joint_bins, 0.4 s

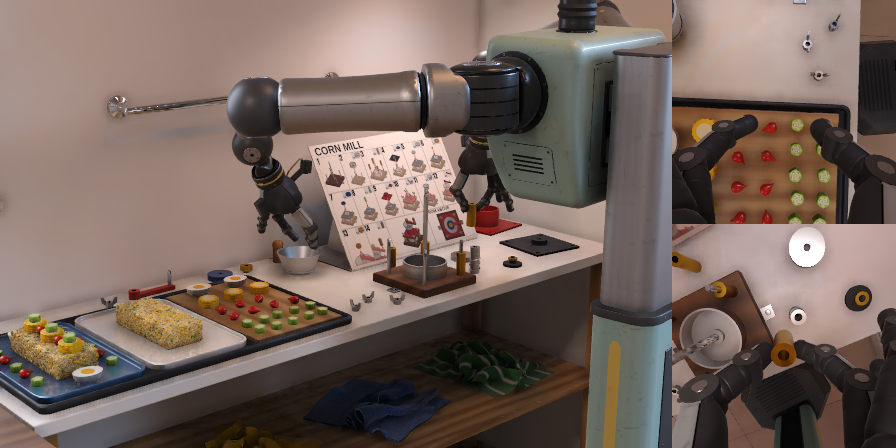R joints 109 53 -119 129 -75 -15 -79, 457 -279 162, 23 -12 -97, -45 -89 0, 13, tips 0 -17 145, 23 81 144, 0 14 146, -23 82 144. L joints 88 46 -97 92 -61 21 131, 559 146 156, -5 -50 -86, -99 14 -3, 43, tips 0 32 145, 23 -102 129, 0 -30 146, -23 -103 129. Torso joints 756. Base. Camera -925 1640 748, 66 -71 -26, -73 -68 0

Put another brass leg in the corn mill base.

137 61 127 129 134 147 197 0 128 128 128 128 128 128 128 128 128 128 127 129 127 128 128 128 129 127 128 89 128 128 128 128 128 128 128 128 128 128 128 128 130 128 128 128
